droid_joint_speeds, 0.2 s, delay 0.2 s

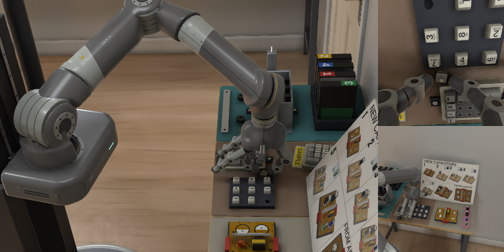R joints -73 71 -81 108 50 95 113, 547 203 32, -2 10 -99, -99 -11 1, 24, tips 0 -25 176, 30 124 157, 0 23 178, -30 123 159. Torso joints 688. Camera 812 -1008 1180, -28 73 -63, 95 30 -7

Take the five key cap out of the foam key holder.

[-0.02, 0.03, -0.01, 0.02, 0.06, -0.02, 0.04, 0.84, 0.000, 0.000, 0.000, 0.000, 0.000, 0.000, 0.000, 0.000, 0.000, 0.000, 0.000, 0.000, -0.001]
